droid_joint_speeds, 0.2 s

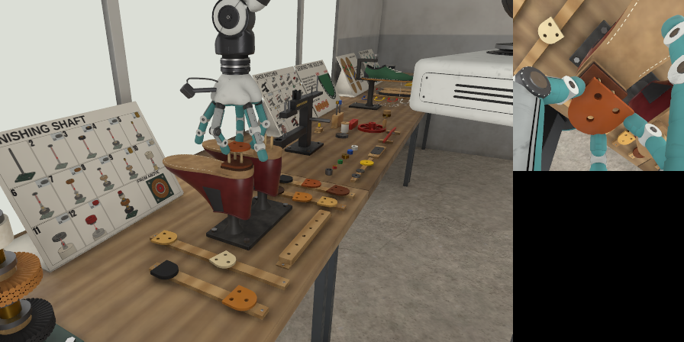R joints -36 37 105 0 37 117, 483 311 228, 0 0 -100, 15 -99 0, 53, tips 0 -34 146, 90 -29 145, 20 28 146, -20 28 146, -97 -32 142. Torso joints 836. Camera -109 771 464, 70 -61 -37, -66 -75 -1

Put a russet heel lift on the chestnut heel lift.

[-0.01, 0.07, 0.03, -0.03, -0.12, 0.12, 0.76, 0.000, 0.000, 0.000, 0.000, 0.000, 0.000, 0.000, 0.000, 0.000, 0.000, 0.000, 0.000, 0.000, 0.000, 0.000, 0.000]
